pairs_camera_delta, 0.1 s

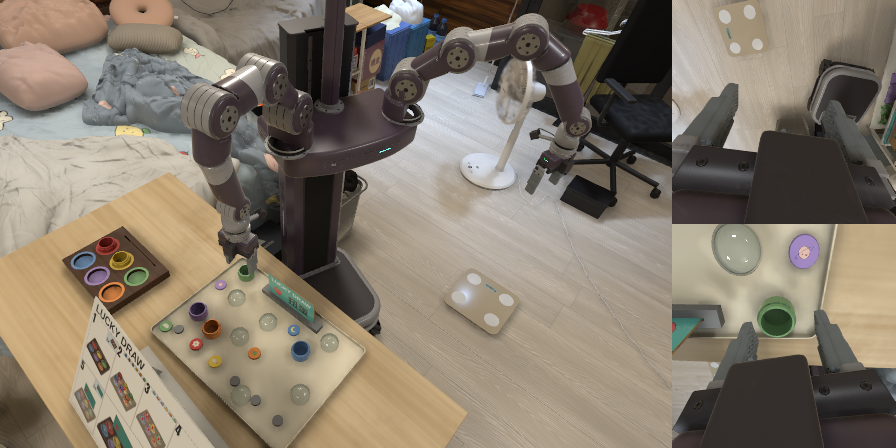R -263 109 1197, -8 68 73, -89 -38 26, 63. L 631 -122 1314, -7 68 73, -87 31 -37, 94. Base. Camera 1023, 7 -68 -73

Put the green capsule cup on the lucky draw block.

R: position x=+11 y=+7 z=+7 rotation rx=-0.2 ry=-0.2 rz=-1.1 | L: position x=+0 y=+0 z=+0 rotation rx=-0.1 ry=+0.0 rz=+0.0 | base forward=+0 left=+0 turn_left=+0.0
